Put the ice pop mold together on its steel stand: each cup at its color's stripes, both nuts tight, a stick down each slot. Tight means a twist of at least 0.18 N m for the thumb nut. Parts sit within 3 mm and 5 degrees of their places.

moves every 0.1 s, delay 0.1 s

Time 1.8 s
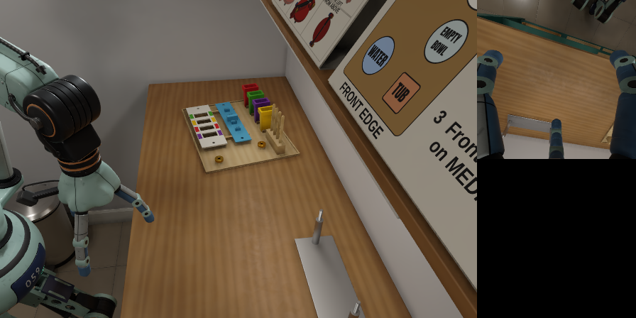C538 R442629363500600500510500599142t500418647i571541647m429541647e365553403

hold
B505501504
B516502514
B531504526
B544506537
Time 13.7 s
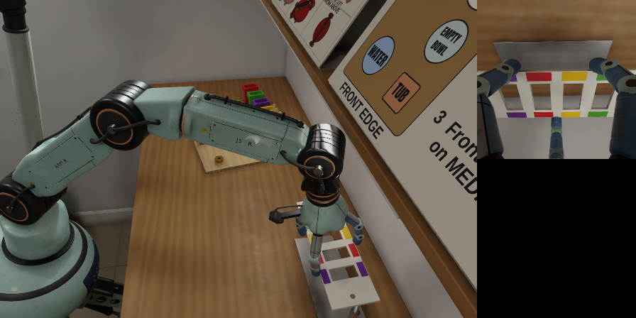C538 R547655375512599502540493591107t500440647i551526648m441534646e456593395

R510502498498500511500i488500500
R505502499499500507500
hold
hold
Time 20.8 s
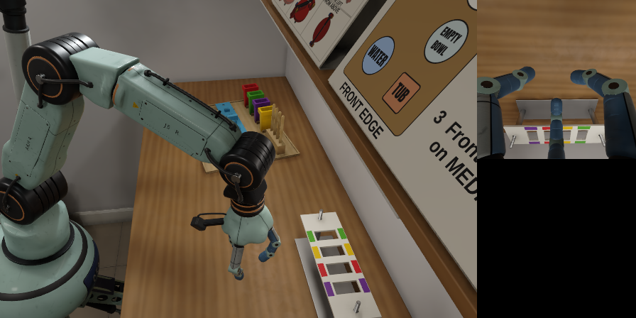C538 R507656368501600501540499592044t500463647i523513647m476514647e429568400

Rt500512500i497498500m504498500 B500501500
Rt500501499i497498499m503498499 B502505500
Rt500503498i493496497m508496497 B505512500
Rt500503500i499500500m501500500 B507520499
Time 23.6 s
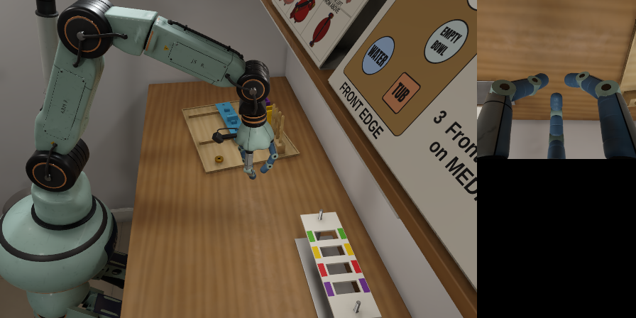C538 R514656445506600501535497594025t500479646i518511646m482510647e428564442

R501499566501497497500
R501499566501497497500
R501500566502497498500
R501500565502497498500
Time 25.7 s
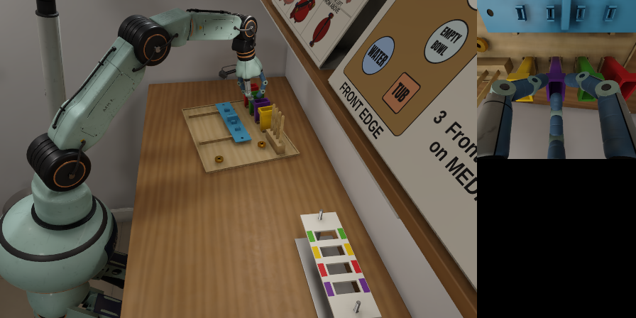C538 R516660545517598505521491597025t500479646i518511646m482510647e444587481

R501513498500500499500
R501514498
R500511499
R500506500
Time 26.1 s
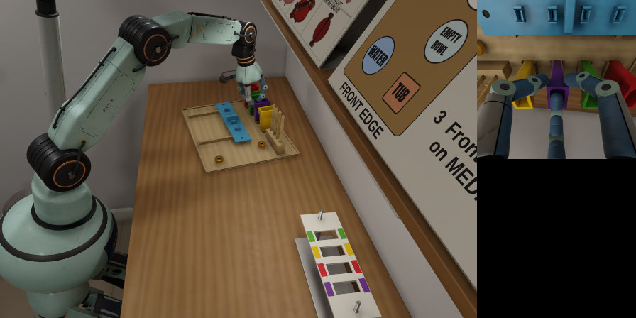C538 R516665544518598505521491597025t500479646i518511646m482510647e444587481

hold
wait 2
Rt500505500i496498500m505497500
hold
Ri496498500
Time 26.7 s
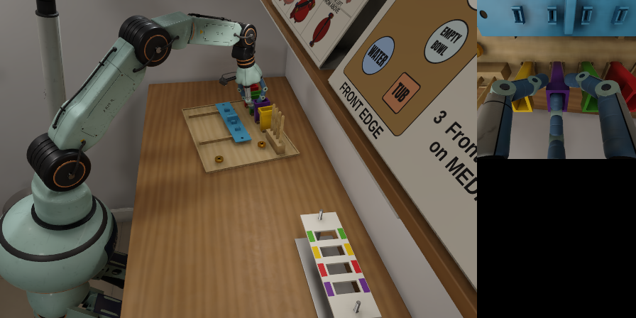C538 R516666544518598505521491597024t500480646i518510646m483510647e444587481

Rt500505500i496498500m505497499
Ri496498500m505497499
Rt500505500i496498500m505497500
Rt500499500i496497500m500500499
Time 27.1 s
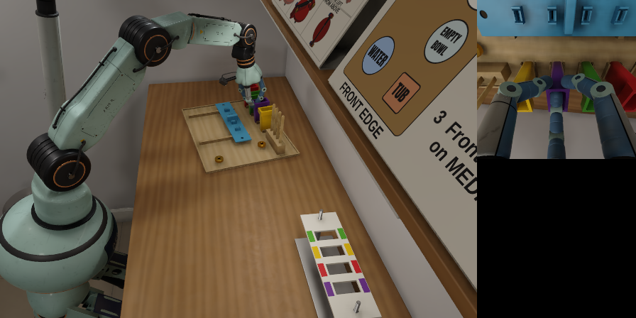C538 R516666544518598505521491597012t500486647i513508647m488507647e444587481

Rt500499500i495497500m500500499
Ri495497500
Ri494497500
Rt500504498i496498497m505497497
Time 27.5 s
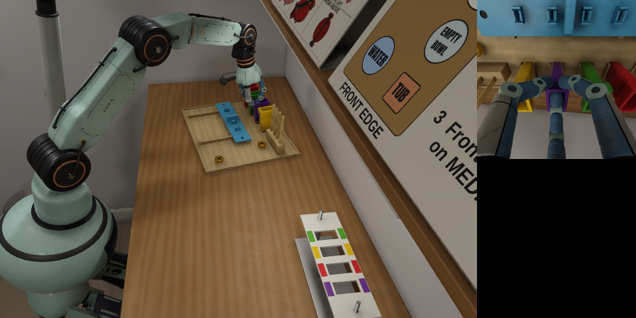C538 R516666544518598505521491597010t500485647i510505648m487507647e444587481

Rt500507497i492496494m510495495
Rt500509496i489495492m513493493
Ri490496494
hold
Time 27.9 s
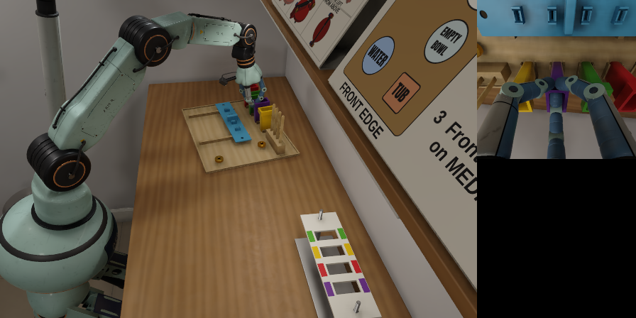C538 R516666544518598505521491597005t500489645i507502645m488506646e444587481

hold
R494488498
R486476496
R474471491
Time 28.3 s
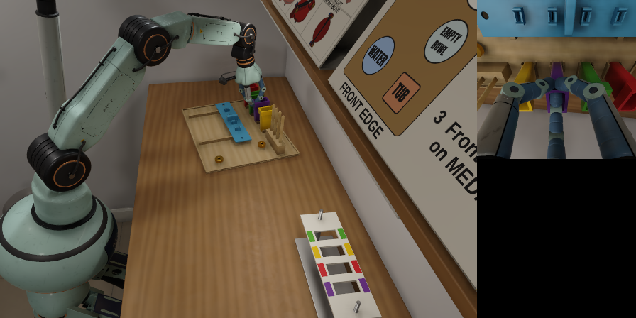C538 R514662543518598505521491597004t500490645i507501645m488506646e442584479

R465472486500501500500
R468476476
R477481465500501499500
R492483453
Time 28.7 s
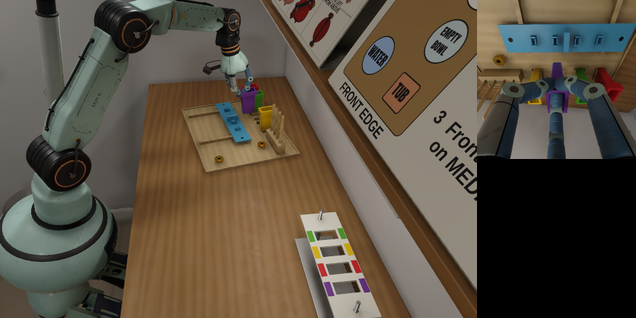C538 R501651535519598506522490597004t500490645i507501645m488506646e430570468

R504484443499502500500
R511486438499502500500
R513487438500502499500
R514489437500502498500
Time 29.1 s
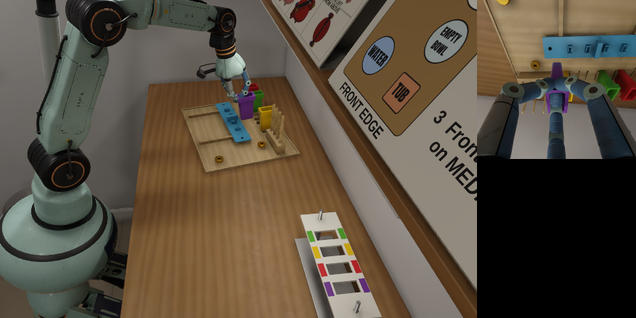C538 R503645510521598506524489597004t500490645i507501645m488506646e423563453

R513492437499502499500
R514495436499502499500
R514498436499502498500
R514499436499502498500
